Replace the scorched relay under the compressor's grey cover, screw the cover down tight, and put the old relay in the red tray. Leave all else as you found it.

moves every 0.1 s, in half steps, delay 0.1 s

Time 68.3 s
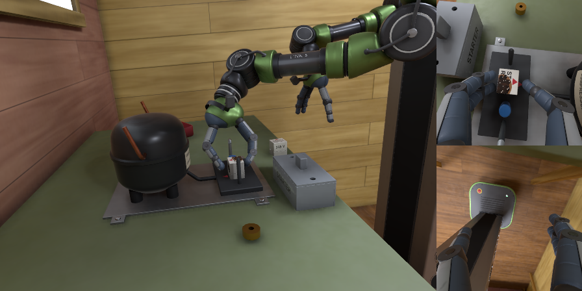C519 R579563493500600500463500593126t500425646i512574647m488574647e656486516 L509566410512582444401504485041t500530645i512471647m488471647e597506408

Lt500495500i500505500m500505500
Lt500495500i500505500m500505500
Lt500495500i500501500m500501500
Lt500495500i500499500m500499500
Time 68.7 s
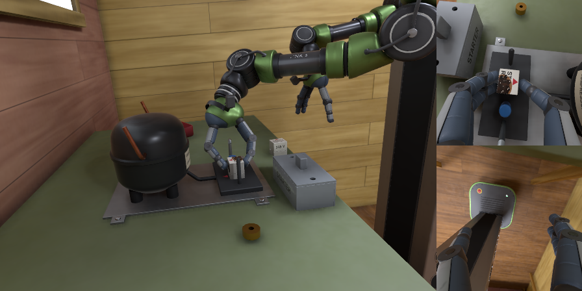C519 R579563493500600500463500593126t500425646i512574647m488574647e656486516 L509566410512582444401504485030t500523645i512476647m488476647e597506408

Lt500499500i500501500m500501500
Lt500488496i500512497m500512497
Lt500476489i500522493m500522493
Lt500468482i500529488m500529488
Lt500469483
L502494500m500528488
L502490500
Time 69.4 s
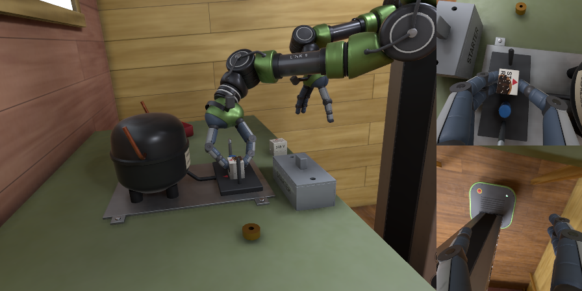C519 R579563493500600500463500593126t500425646i512574647m488574647e656486516 L509566410512582444401504485025t500519644i512477646m488477646e597506408

L502486500
L502482500
L500476500
L502460502
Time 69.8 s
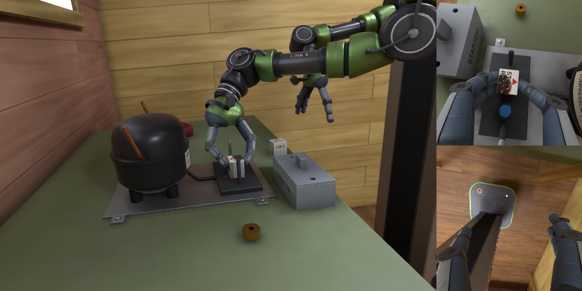C519 R579563493500600500463500593126t500425646i512574647m488574647e656486516 L509565409512582444401504485025t500519644i512477647m488477646e597506408

L499442504502498502500
L494426515516486514500
L486420530535472527500
L476418545553458542500
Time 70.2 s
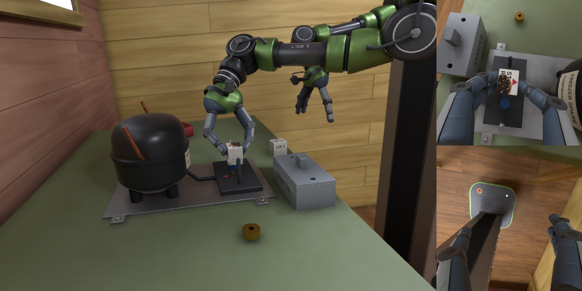C519 R579563493500600500463500593126t500425646i512574647m488574647e656486516 L508557411510584447402501482025t500519644i512477646m488477646e598506407

L470422556566448549500
L467428562574442552500
L467434566580438553500
L464440568582436550500
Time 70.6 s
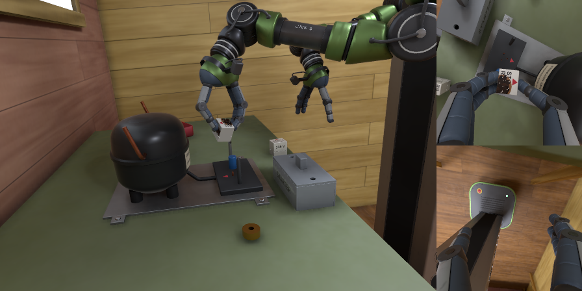C519 R579563493500600500463500593126t500425646i512574647m488574647e656486516 L504546420497598480412488455025t500519644i512477646m488477646e599506406

L464446570585434546500
L464452570585434542500
L464458570588434538500
L464462570588432532500
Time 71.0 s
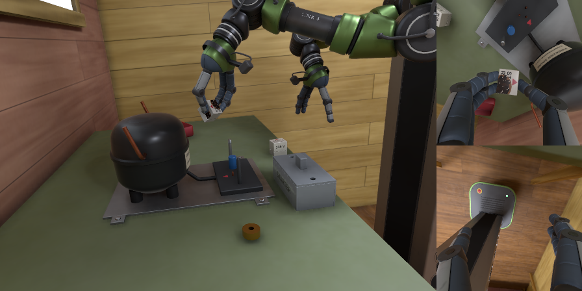C519 R579563493500600500463500593126t500425646i512574647m488574647e656486516 L497538432473594518436496424025t500519644i512477646m488477646e602506405

L464468572589432528500
L464472572592430523500
L464474574592430519500
L464476574593430515500
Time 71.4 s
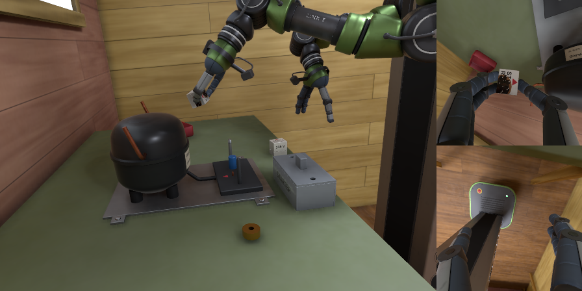C519 R579563493500600500463500593126t500425646i512574647m488574647e656486516 L491532444448573544465528411025t500519644i512477646m488477646e604506404

L463476576591430511500
L463480576592430505500
L463480578593430501500
L463480578593430497500
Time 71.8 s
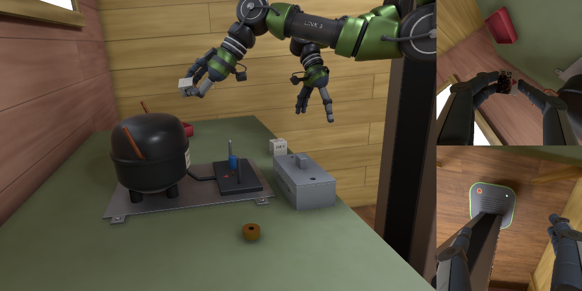C519 R579563493500600500463500593126t500425646i512574647m488574647e656486516 L485528455426546549493568427025t500519644i512477646m488477646e604506405

L463480578592430492500
L463478578592428488500
L463478578591428484500
L463478580590428480500
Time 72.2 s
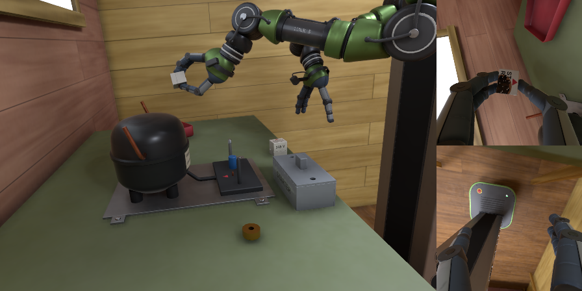C519 R579563493500600500463500593126t500425646i512574647m488574647e656486516 L478525467411527536516594469025t500519644i512477646m488477646e599506408

L463476580588430478500
L461476579588430474500
L461474581587430470500
L461474579586428465500t500471485i500529488m500529488
